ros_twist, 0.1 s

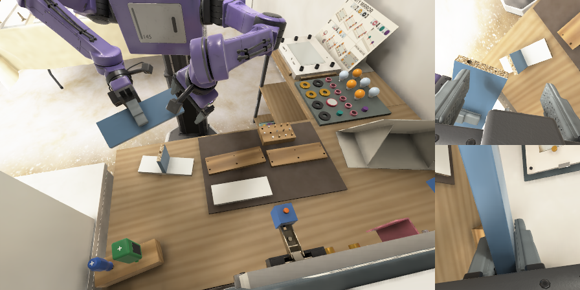R 582 43 348, 71 53 -46, 42 20 88, 20. L 544 173 387, -31 -37 -88, 58 66 -48, 94. Base. Camera 953 288 799, -56 -5 -83, -6 100 -2

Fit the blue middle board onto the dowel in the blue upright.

right_twist: {linear: {x: -0.078, y: -0.066, z: 0.025}, angular: {x: 0.86, y: 0.28, z: -0.11}}
right_gripper: {position: 0.000}
left_twist: {linear: {x: 0.015, y: -0.003, z: -0.049}, angular: {x: 0.23, y: 0.11, z: 0.95}}
left_gripper: {position: 0.094}
cmd_vel: {linear: {x: 0.000, y: 0.000}, angular: {z: 0.00}}
